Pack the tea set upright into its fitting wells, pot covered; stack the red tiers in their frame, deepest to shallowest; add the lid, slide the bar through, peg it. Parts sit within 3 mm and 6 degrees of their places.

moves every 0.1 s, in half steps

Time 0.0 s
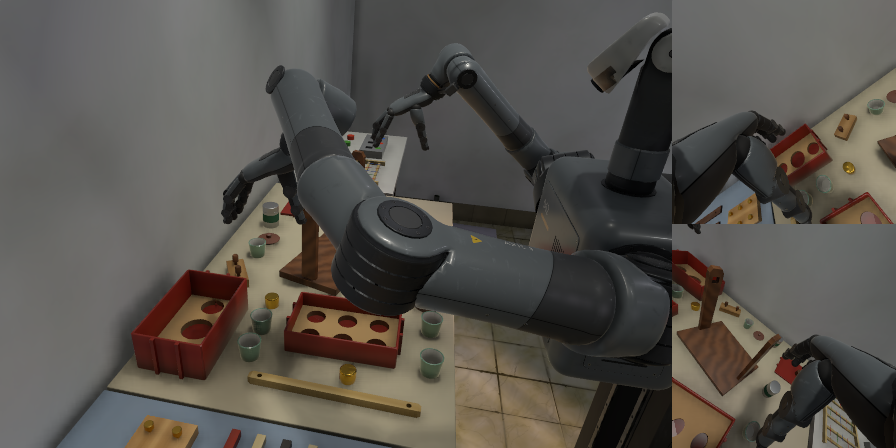C527 R544596537500600499402500518096t517487622i529606624m506607625r482607621e634607528 L475600443500600500598499481096t517513622i529394623m506393625r482393621e515563350

hold
L500492500
L500482500
L502464500
L502446500
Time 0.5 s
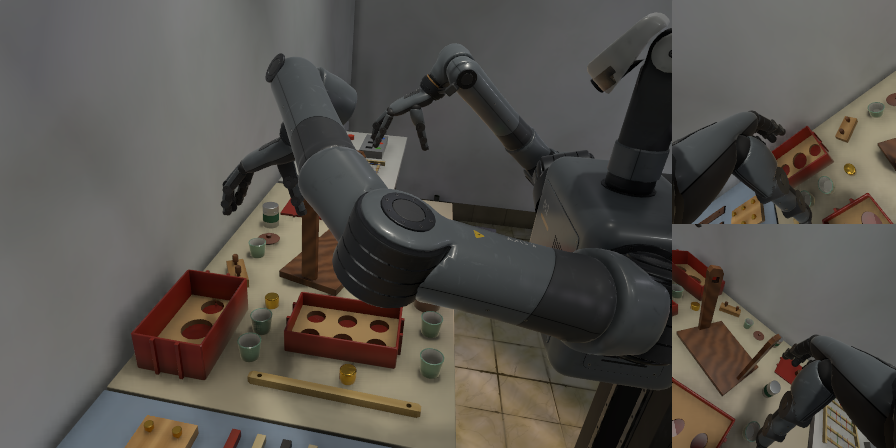C527 R544596537500600499402500518096t517487622i529606624m506607625r482607621e634607528 L475594443501600499598499481096t517513622i529394623m506393625r482393621e516561350

L500436500
L500436500
L500446500
L500460500
L500478500
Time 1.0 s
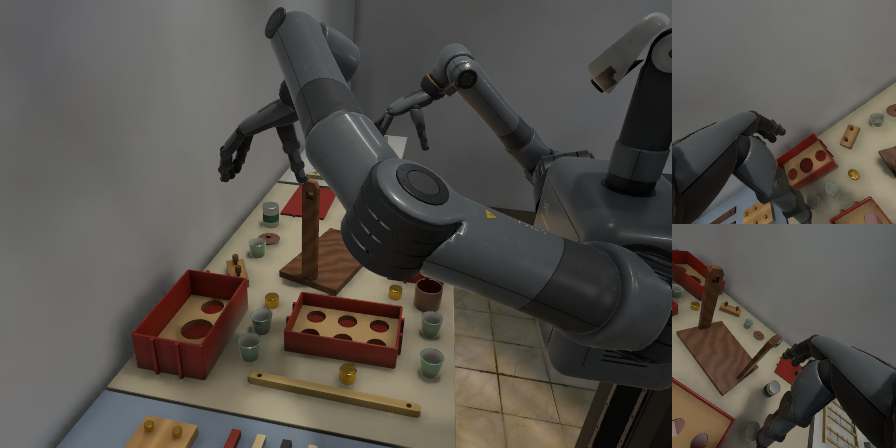C527 R544596537500600499402500518096t517487622i529606624m506607625r482607621e634607528 L475580443501600500598499481096t517513622i529394623m506393625r482393621e518555353

hold
hold
L500500498
L500500500
L502500504504498498500
L507502507508498495500
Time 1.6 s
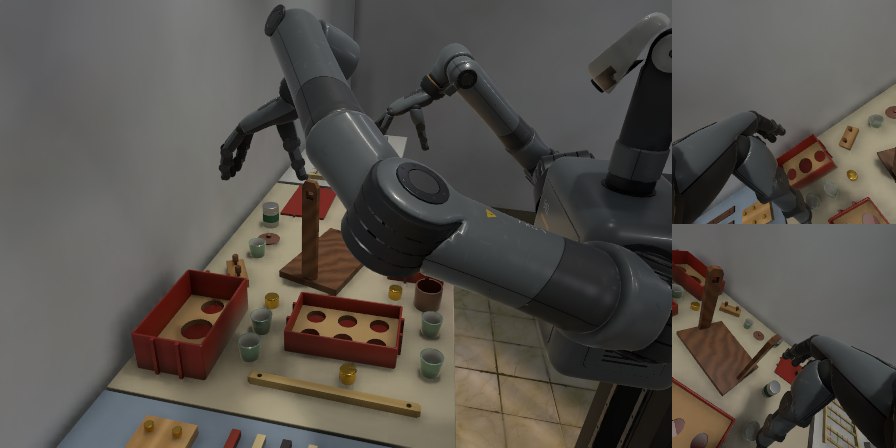C527 R544596537500600499402500518096t517487622i529606624m506607625r482607621e634607528 L475579443502600501598499482096t517513622i529394623m506393625r482393621e518555353

L511504513511496493500e500500498
L518506519517494490500e500496500
L522504524521490486500e502498496
L527504530527488482500e500500498
L531502533530486477500e501500492
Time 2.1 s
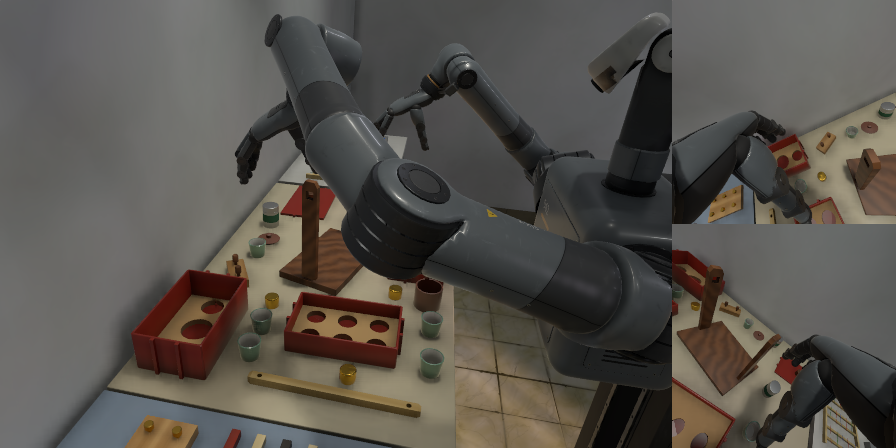C527 R544596537500600499402500518096t517487622i529606624m506607625r482607621e634607528 L482581451514597521599488489096t517513622i529394623m506393625r482393621e518555353

L537500537534484471500e501498492
L544494540539480464500e501498492
L550490542541476458500e501498490
L552484542542472450500e501498488
L552476540543468442500e503496486
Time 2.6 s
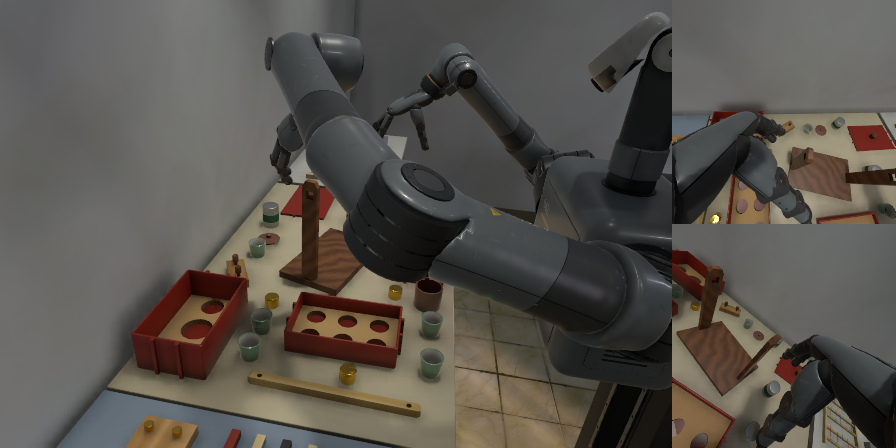C527 R544596537500600499402500518096t517487622i529606624m506607625r482607621e634607528 L496577464538570560588452500096t517513622i529394623m506393625r482393621e518554350

L547466538543464436500e503498484
L541458535542460428500e503498484
L533452531541454418500e502500482
L520448526538450410500e502500482
L504446520534448405500e504498482
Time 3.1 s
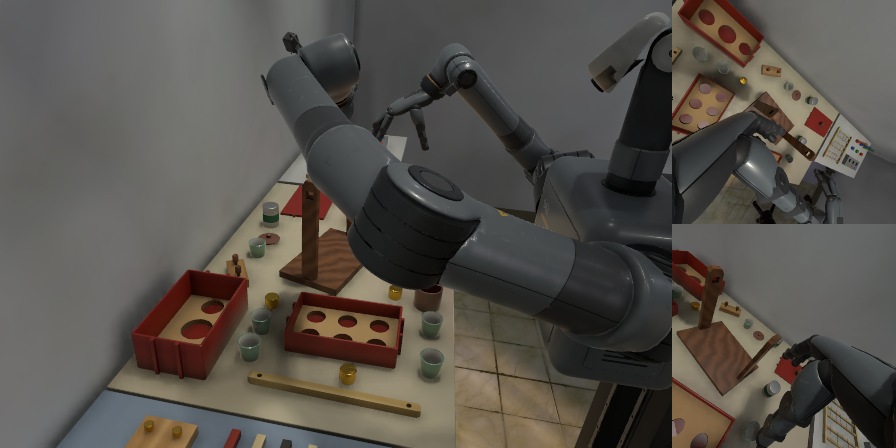C527 R544596537500600499402500518096t517487622i529606624m506607625r482607621e634607528 L504562474533510594529404500096t517513622i529394623m506393625r482393621e519553346

L489446513531446397500e504498482
L474448506529444391500e504498480
L460450499526444387500e506496479
L451454490526448387500e506496477
L444452481527454393500e508496473
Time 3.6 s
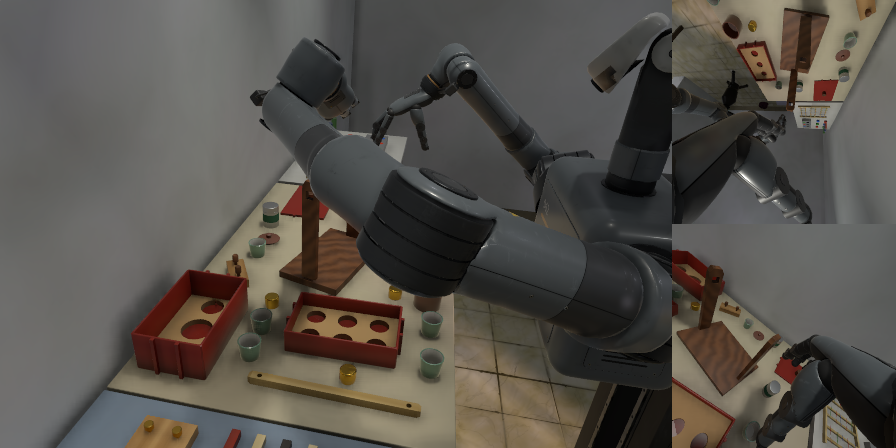C527 R544596537500600499402500518096t517487622i529606624m506607625r482607621e634607528 L493547474472482594438429467096t517513622i529394623m506393625r482393621e521551340

L441450471528458401500e512494471
L443450463528460409500e513494469
L444456457529462413500e515492467
L446464455527462413500e515490469
L448478454524458410500e517486470
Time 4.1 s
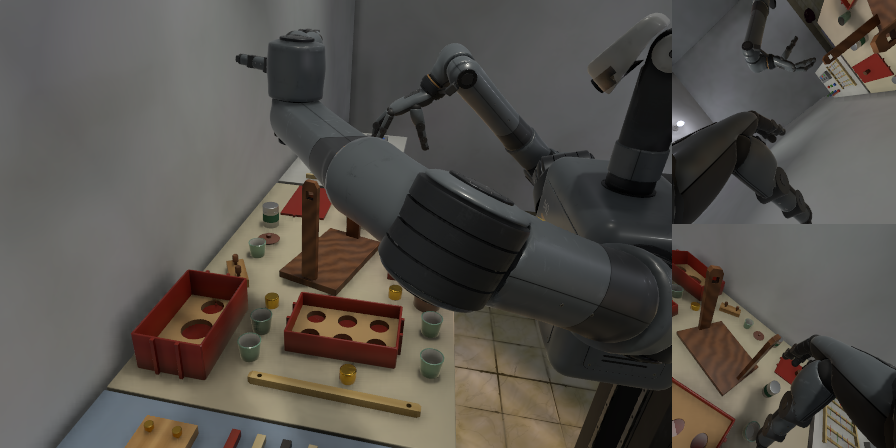C527 R544596537500600499402500518096t517487622i529606624m506607625r482607621e634607528 L477537464434502575425499434096t517513622i529394623m506393625r482393621e525549332

L458492459520454408500
L471508462516450410500
L476522458513448417500
L473536446509446423500
L468550435508444427500
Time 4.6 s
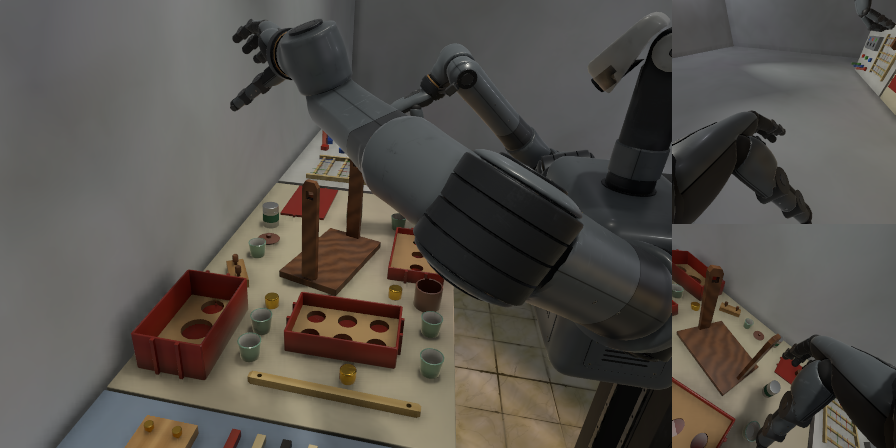C527 R544596537500600499402500518096t517487622i529606624m506607625r482607621e635607528 L466544449430559540497553415096t517513622i529394623m506393625r482393621e530543327

L467560425506442431500
L473564418504440435500
L481564415505442441500
L491562416503444448500
L499558420502448452500e515492487
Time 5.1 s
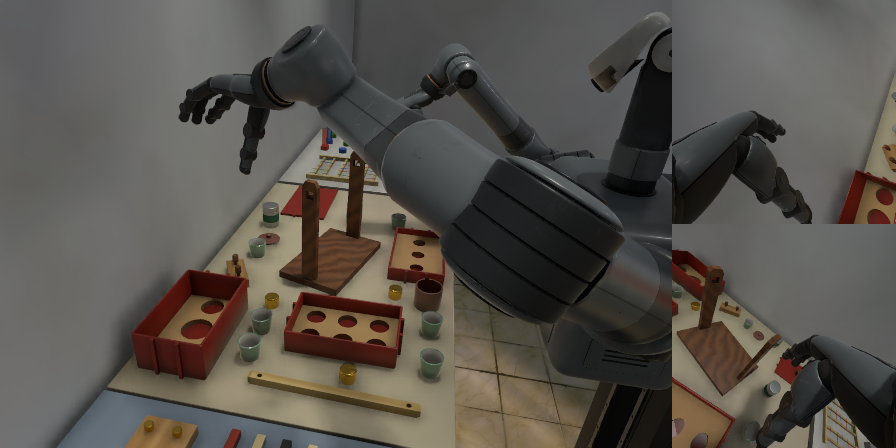C527 R544596537500600499402500518096t517487622i529606624m506607625r482607621e634607528 L461563425461591513567538436096t517513622i529394623m506393625r482393621e534542321

L508552427500452456500e515490489
L514546435499456462500e511494491
L515540440497460468500e509496491
L518534448496464472500
L518528456496470476500
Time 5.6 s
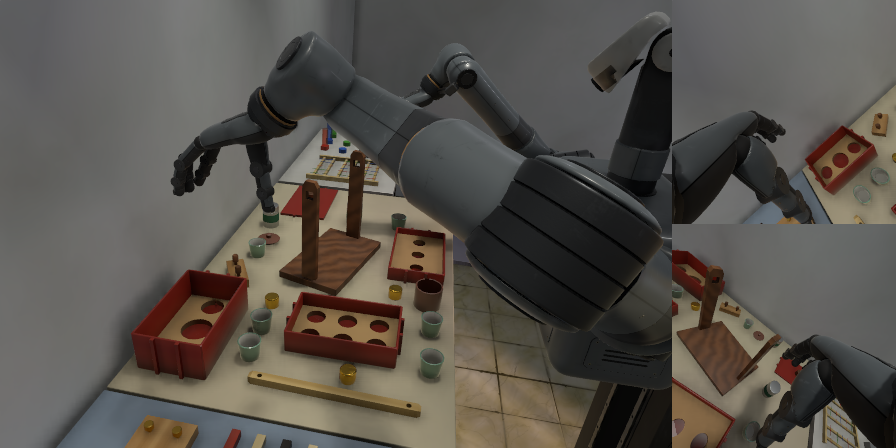C527 R544596537500600499402500518096t517487622i529606624m506607625r482607621e634607528 L467576408490599503594510469096t517513622i529394623m506393625r482393621e537541318

L515522465496476482500
L512516471497482486500
L508510481497488490500
L505506490497494494500
hold
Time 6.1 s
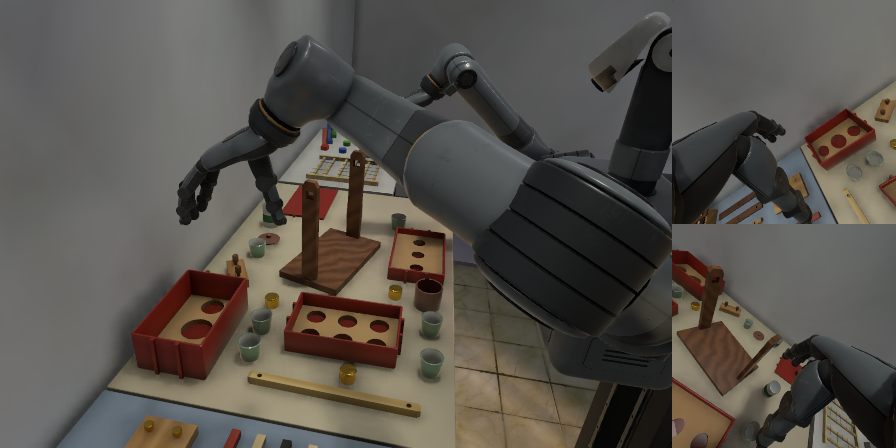C527 R544596537500600499402500518096t517487622i529606624m506607625r482607621e635607528 L470579402500600500598500481096t517513622i529394623m506393625r482393621e538541317

hold
hold
Lm500505500r500501500
Lm500528496r502518501
Li500501500m500553478r504548490
Lm500553461r505562462
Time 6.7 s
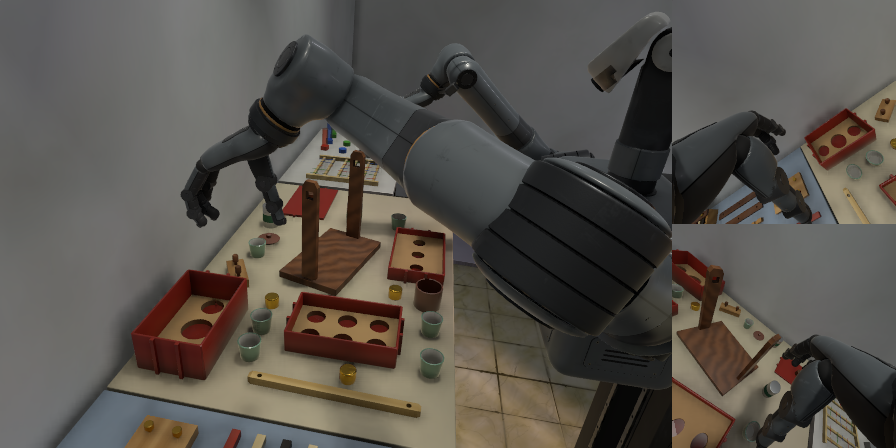C527 R544596537500600499402500518096t517487622i529606624m506607625r482607621e635607528 L469579402500600500598500481081t517513622i529395624m506435612r485428617e538541317

Lm500533457r503546450
Lm500512472r501519461
hold
Lm500500496r500501494
L502502500500498500500t500498501i499506502r500499495
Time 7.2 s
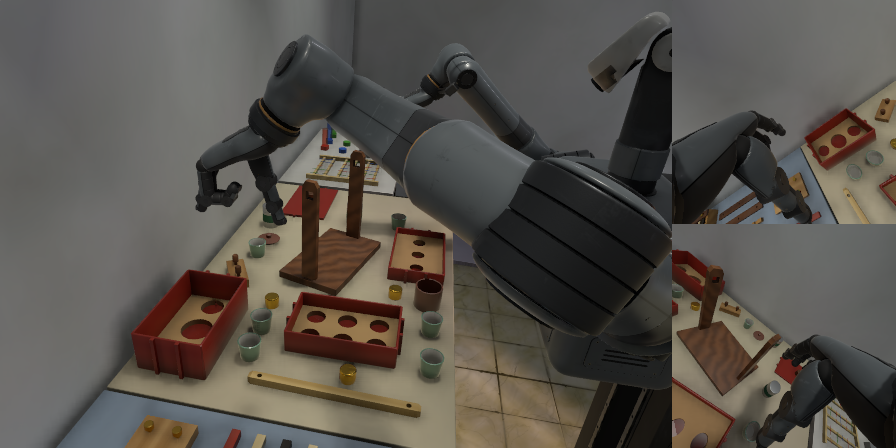C527 R544596537500600499402500518096t517487622i529606624m506607625r482607621e635607528 L469579402500600500598500481071t517513622i529395624m506456575r487461570e538541317

L501510508500494500500t500493502i499513502m500500499
L502522518500490500500t500489502i499516501r500499498
L501544532500482500500t500490501
L500560544500474500500t500488500i499509499
L501570552500468500500t500490500i500504500e467498561
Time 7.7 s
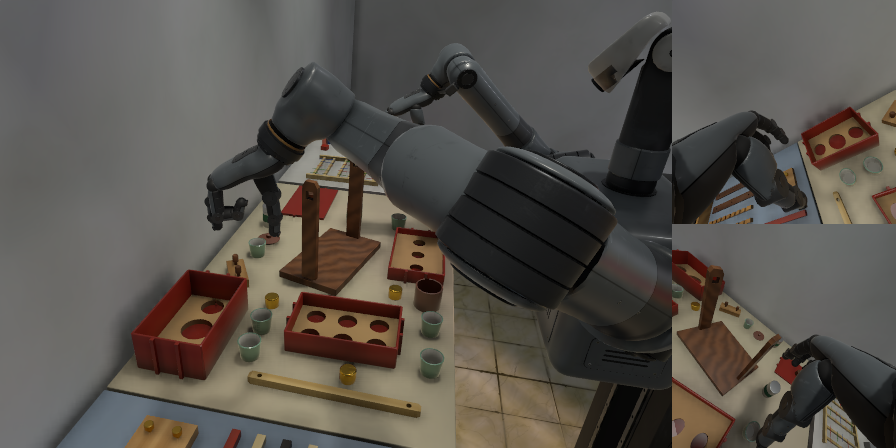C527 R544596537500600499402500518096t517487622i529606624m506607625r482607621e635607528 L470588409500600500600500495049t517500624i527413625m506456575r487460567e533541323

L501574556500466500500t500489500i500505500e464500571
L503574556500466500500t500495500i500507500e463506578
L503578556500466500500t500501500i500502500
L503578556500466502500t500498500
L501576556500464502500t500495500i500506500m500500499r500500499
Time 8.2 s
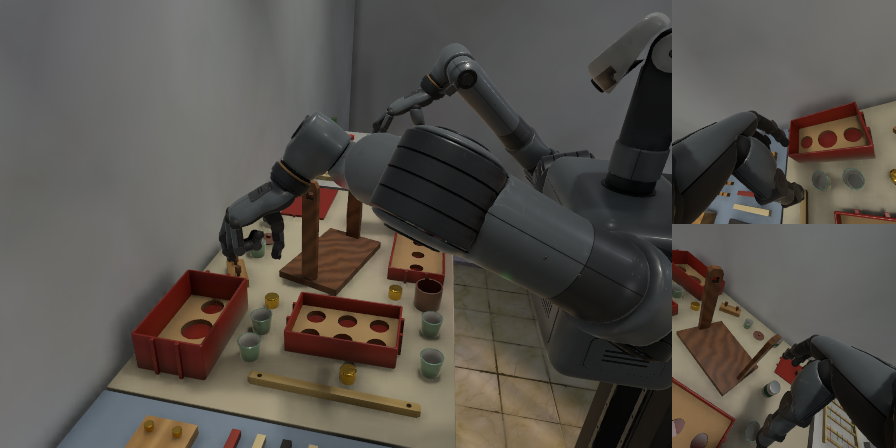C527 R544596537500600499402500518096t517487622i529606624m506607625r482607621e634607528 L470612426500600500595500531037t517491624i527419625m506456575r487460567e523544345

L501576554500464500500t500501500i500499500m500500501r500500501
L502580550500466500500t500502500i500499500m500500501r500500501e482536588
L501584540500472500500t499500500r500500501e487540577
L501586532500478502500t500498500e489548563
L502588522500488502500m500500499r500500499e490550545
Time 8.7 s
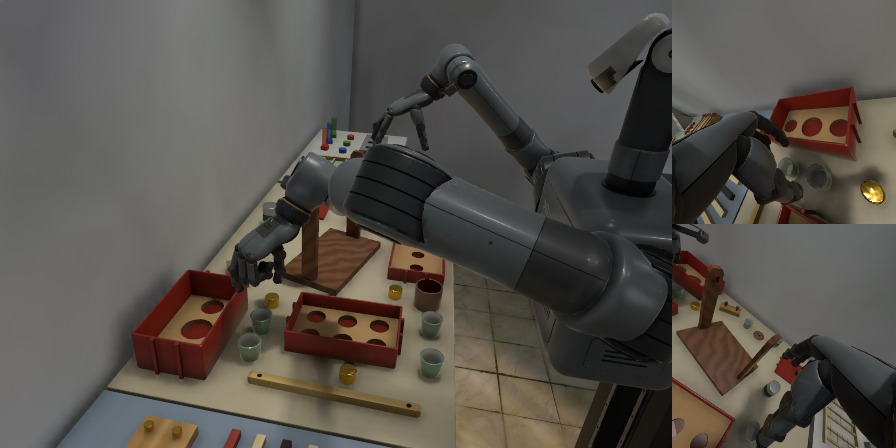C527 R544596537500600499402500518096t517487622i529606624m506607625r482607621e634607528 L471635438500600499583500556035t517490624i527419625m506456576r487460567e518555368

L501584514e491546531
L501564506e494532519
L500544502
L500522500
L500506500500500500500
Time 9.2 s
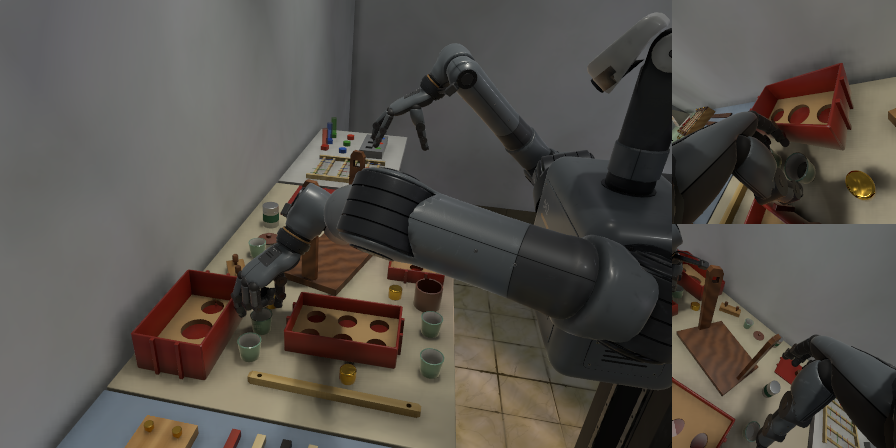C527 R544596537500600499402500518096t517487622i529606624m506607625r482607621e634607528 L471648439500600499583500556035t517489624i527419625m506456575r487460566e517564373

hold
hold
hold
L500510500
L502522500t500499500i500503500
L502528500t500493500i499508500
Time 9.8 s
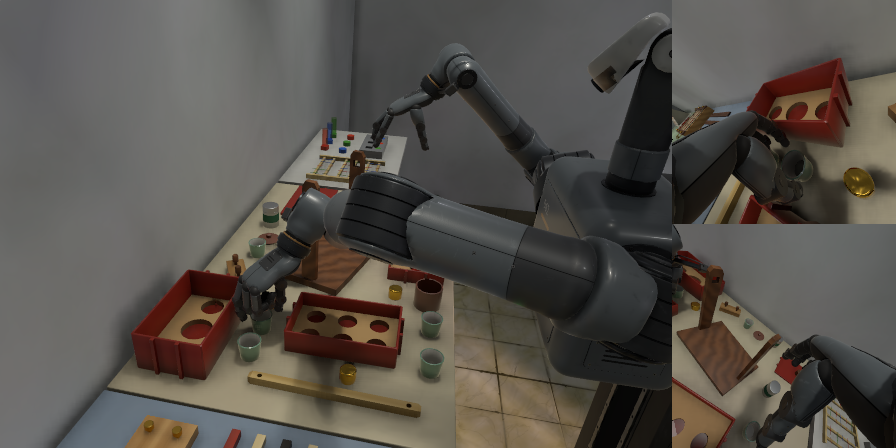C527 R544596537500600499402500518096t517487622i529606624m506607625r482607621e634607528 L471651439500600499583500556034t517489624i527420625m506456575r487460566e517565373

L500524500t500490500i499512500
L500514500t500490500i500505500
L500504500t500497500i500505500
Lt500500499i500503499
Lt500497499i499508499m500500498r500500498
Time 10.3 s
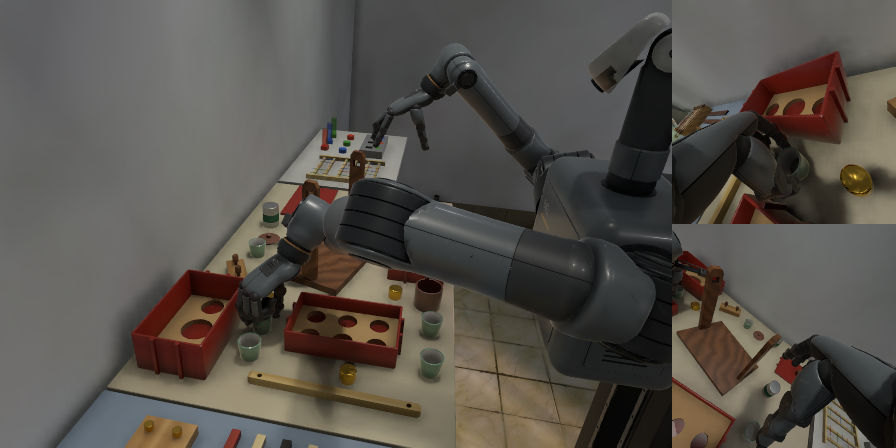C527 R544596537500600499402500518096t517487622i529606624m506607625r482607621e634607528 L471654439500600499583500556023t517482624i526429625m506456575r487460566e516567374

Lt501491498i499510497m500500497r500500497
Li499509498m500500497r500500497
Lt502488498i499510498m500500497r500500497
Lm500500497r500500497
L500498500m500500497r500500497
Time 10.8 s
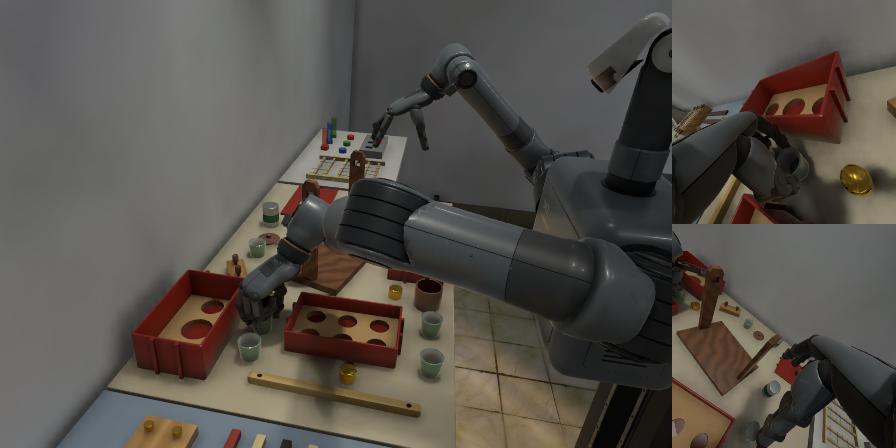C527 R544596537500600499402500518096t517487622i529606624m506607625r482607621e634607528 L471654439500600499583500556021t516481623i526430625m506456570r487460561e516567374

L500486500t502490499m500500497r500500497
L502470500
L514448499m500500497r500499497
L528434502502502500500e509452483
L554444503500510500500m500500497
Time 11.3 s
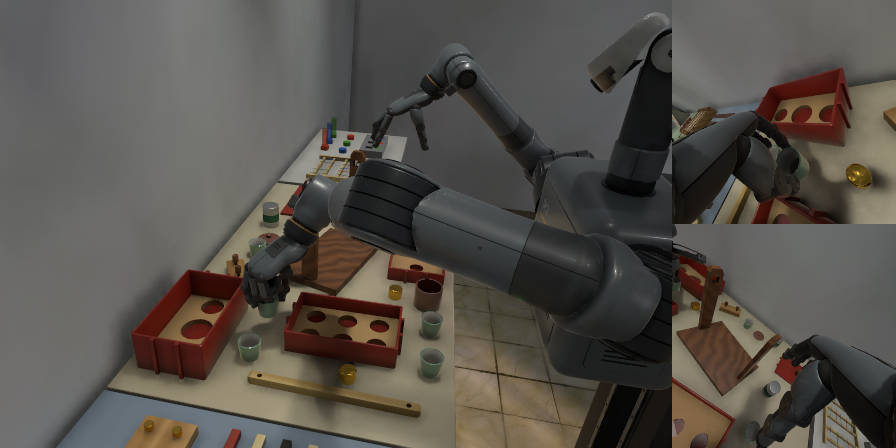C527 R544596537500600499402500518096t517487622i529606624m506607625r482607621e634607528 L476642440500600500584500555022t516481623i526430625m506456566r487459557e517561371

L579462505500516500500m500499498r500499499
L589482506500518498500
L593494506498518498500
L595500506498518500500e508480503
L593504508500518500500e509482507
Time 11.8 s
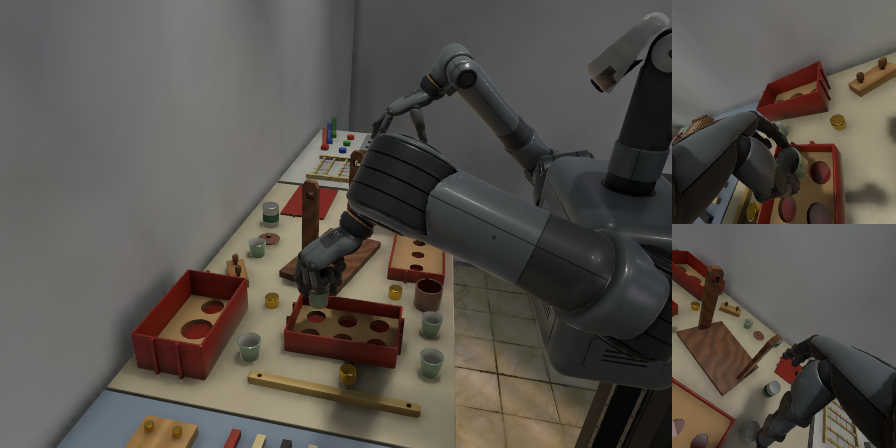C527 R544596537500600499402500518096t517487622i529606624m506607625r482607621e634607528 L498638441500600500591500541022t516481623i526430625m506455564r487458557e519553368

L581514507500514498500e505494512
L567528504500512498500
L538532503
L514530501
L504518500500500498500
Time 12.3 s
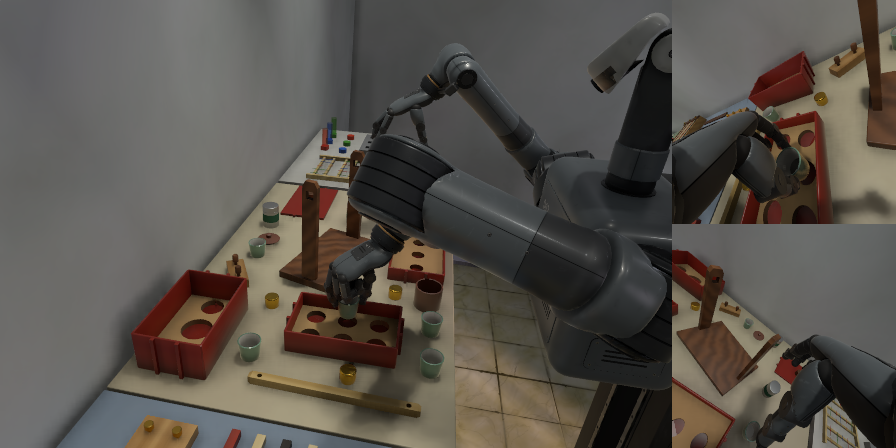C527 R544596537500600499402500518096t517487622i529606624m506607625r482607621e634607528 L513645442500600500594500533022t516481623i526430625m506455564r487458557e520554371

hold
L500500500
hold
hold
L500508500
L500516500498500502500
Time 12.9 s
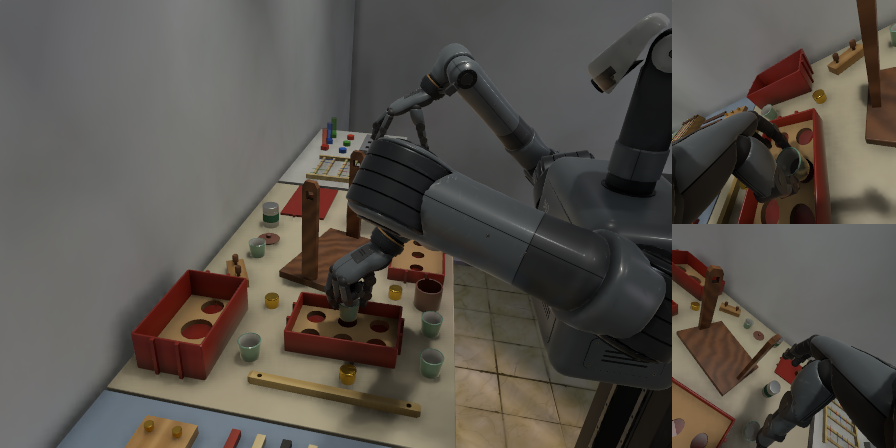C527 R544596537500600499402500518096t517487622i529606624m506607625r482607621e634607528 L513647442501600499594500533022t516481623i526430625m506455564r487458557e519555372

L500520500
L500522500
L500522500
L500520500
L500512500
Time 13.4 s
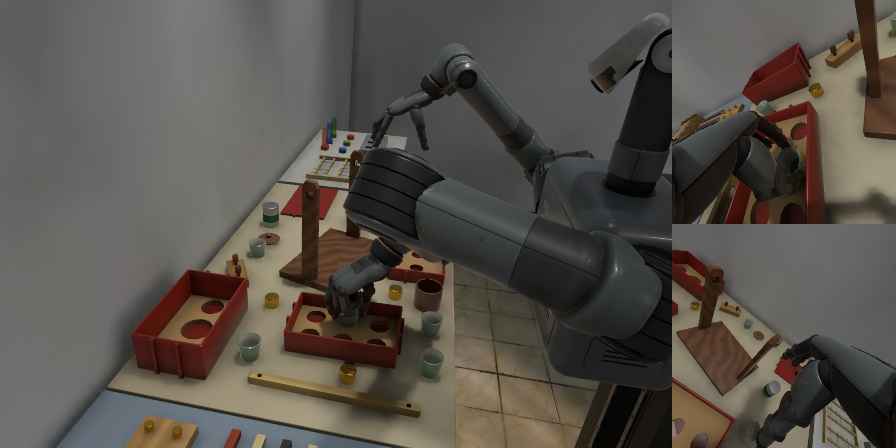C527 R544596537500600499402500518096t517487622i529606624m506607625r482607621e634607528 L513653442500600499594501533022t516481623i526430625m506455564r487458557e519559374

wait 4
L500500500t501495499i499506499
L500498500t500501500i500501500
Li500499500
Lt500501500i500498500
Lt500501500i500498500
Lt500503500i500497500
Lt500503500i500497500
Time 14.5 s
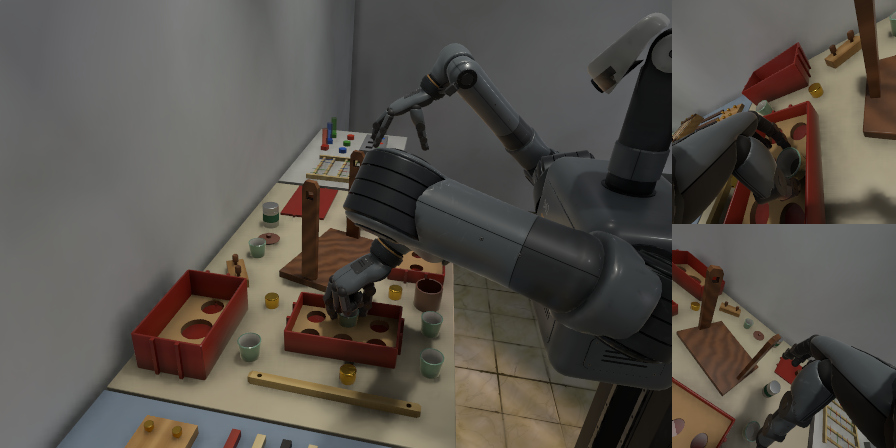C527 R544596537500600499402500518096t517487622i529606624m506607625r482607621e634607528 L513652442500600499594501533027t516485624i526426625m506455564r487458557e519559374

L500498498i500496500m500500502r500501502
L502486500t501500500m500501505r500501505
L504472502i500498500m500500506r500501505e506478495
L510460505500506500500t501505500i501493500m500500506r500501506
L519456508500514500500t500511500i501488500m500500506r500501505
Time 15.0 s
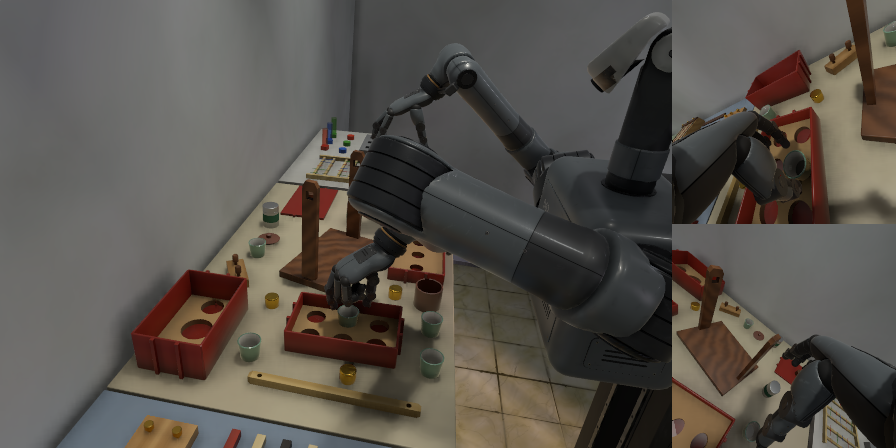C527 R544596537500600499402500518096t517487622i529606624m506607625r482607621e634607528 L515646443500600499596501529034t517488624i527420625m506456571r487460563e520555373

L527470514500524500500t500511500i501489500
L534488517500532500500r500500502
L538496519500536498500m500500501
L540498521500536498500
L540498521500536500500e504490504
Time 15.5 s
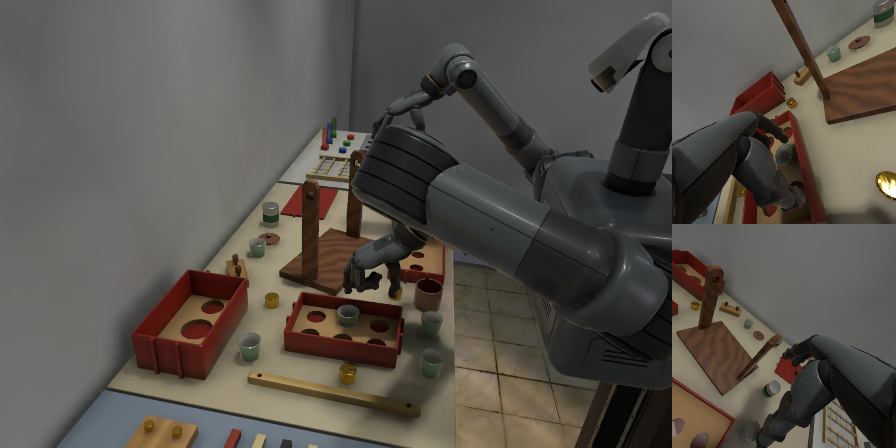C527 R544596537500600499402500518096t517487622i529606624m506607625r482607621e634607528 L525643448500600499600500498047t517497623i527411625m506456574r487460566e521552372

L540498521500536500500e504492504
L542498520502536500500e504494502
L540498521502536498500
L540498519500536498500
L540498519500534500500
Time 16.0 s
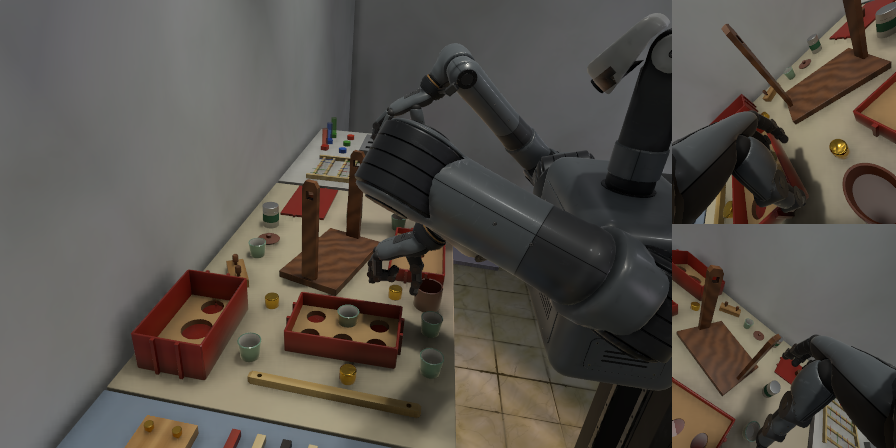C527 R544596537500600499402500518096t517487622i529606624m506607625r482607621e634607528 L536642454500600499593500464047t517497623i527411625m506456574r487460566e522550373

L540498521502534500500
L540498521502536498500
L540498519500536498500e502494504
L538498519500536500500
L540498521500536500500
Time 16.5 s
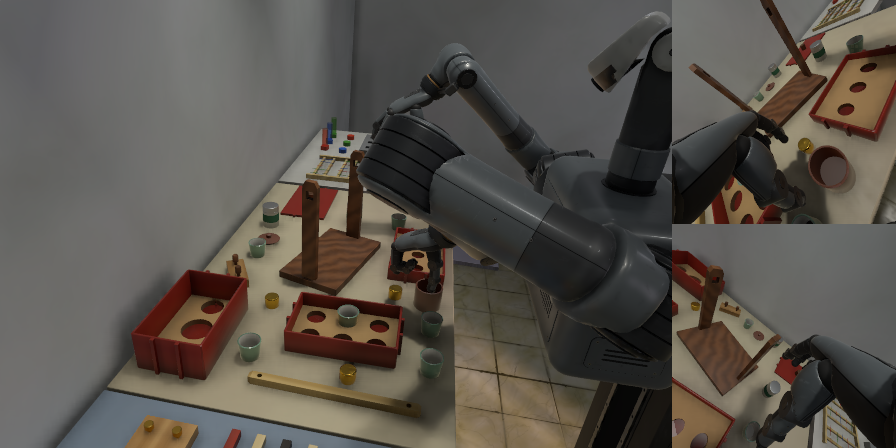C527 R544596537500600499402500518096t517487622i529606624m506607625r482607621e635607528 L547641459500600499576500435047t517497623i527411625m506456574r487460566e522550375

L540498521502536498500
L536500519502534498500
L529504515500530500500
L521512510500520500500
L512520505502510498500e501512510
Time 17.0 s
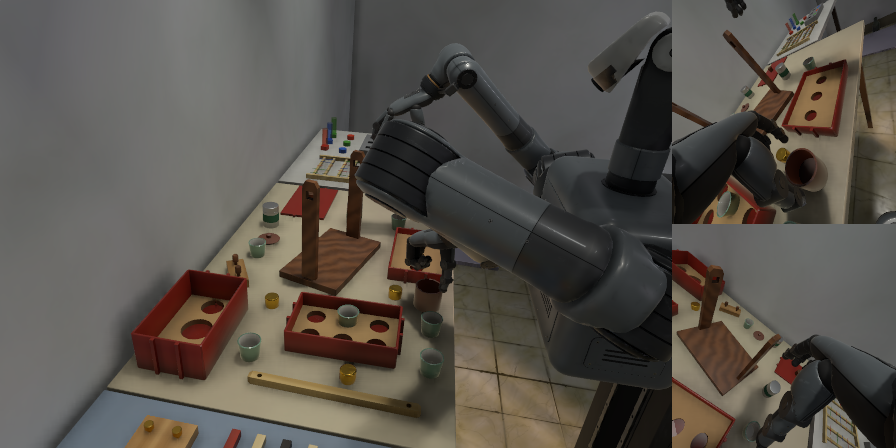C527 R544596537500600499402500518096t517487622i529606624m506607625r482607621e635607528 L555643463500600499556500417047t517497623i527411625m506456574r487460566e522552376

L506516503
L502506500500500500500
hold
hold
L500500500
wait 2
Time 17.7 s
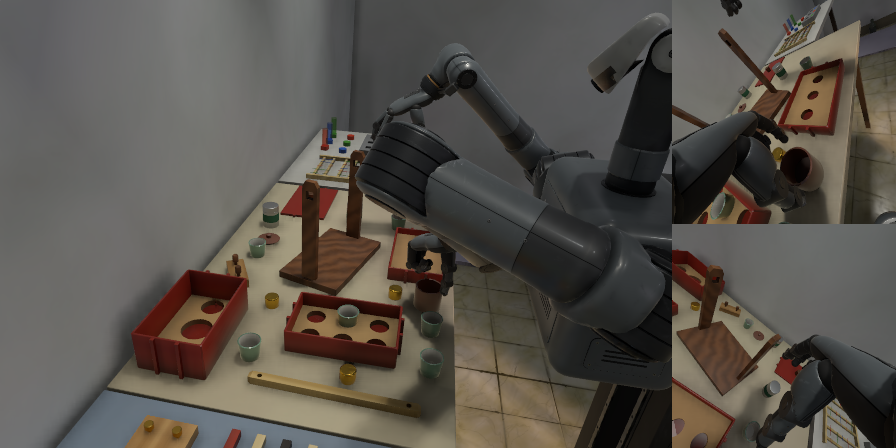C527 R544596537500600499402500518096t517487622i529606624m506607625r482607621e634607528 L556645464500600500556500417047t517497623i527411625m506456574r487460566e522552378

L498512500
L498524500t500497500i500502500
L500528500t500492500i499507500
L500526500t500488500i499511500
L500516500t500499500i500500499
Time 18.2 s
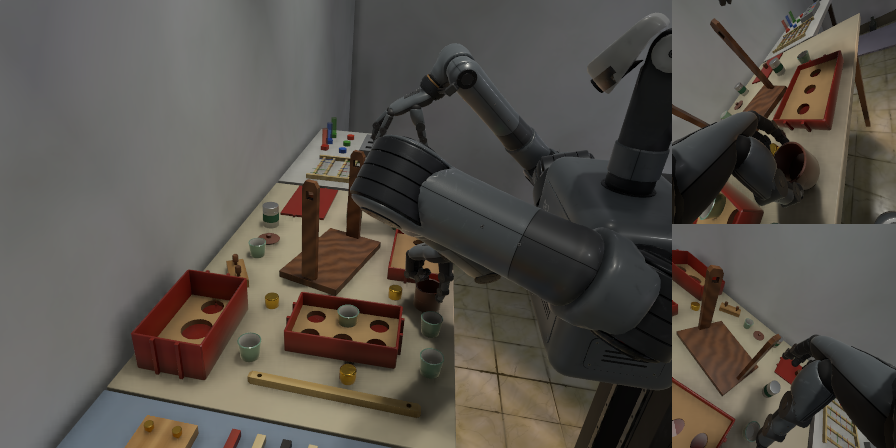C527 R544596537500600499402500518096t517487622i529606624m506607625r482607621e634607528 L555651464500600500556499417035t517489624i527419625m506456574r487460566e521557379

Lt501495500i500504500m500500499
Lt501490499i500509499m500500497r500500497
Lt501483498i499516498
Lm500500497r500500497
Lt501484499i499516498m500500497r500500497
